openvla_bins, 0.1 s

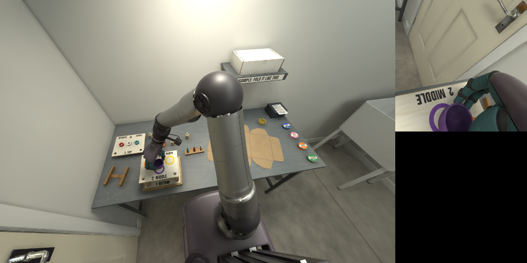R -200 162 667, 0 63 78, -61 62 -50, 44, tips 15 16 124, 24 74 125, 6 75 125, -10 43 56, -22 41 51. Base. Camera 787, 0 -63 -77

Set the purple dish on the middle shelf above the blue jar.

127 129 128 128 128 128 76 128 128 128 128 128 128 128 128 128 128 128 128 128 128 128 128 128 128
